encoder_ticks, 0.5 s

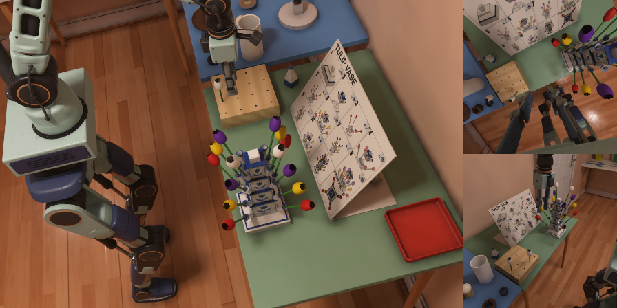R joints 0 21 -6 106 6 53 1, 490 -29 273, 1 4 -100, -18 -98 -4, 38. Torso joints 412. Base. Camera 437 -905 1212, 1 57 -82, 97 -20 -13
2049,2286,1979,3254,2114,2653,2062,38,412,0,0,2048

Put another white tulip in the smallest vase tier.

1919,2336,2024,3335,2083,2512,2163,38,412,0,0,2048
